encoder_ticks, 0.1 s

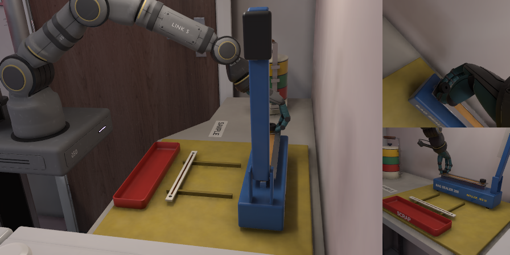R joints 0 46 11 74 -23 26 21, 654 78 110, -2 0 -100, 100 2 -2, 24, tips 11 22 103, 18 58 104, 3 59 104. Torso joints 524. Base. Camera 716 -825 491, -26 89 -39, 97 25 -7
2051,2572,2176,2890,1785,2347,2291,24,11,22,103,18,58,104,3,59,104,524,0,0,2048

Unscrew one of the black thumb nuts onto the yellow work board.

1817,2625,1920,2790,1733,2537,2805,31,13,23,104,18,62,105,3,62,105,522,0,0,2048
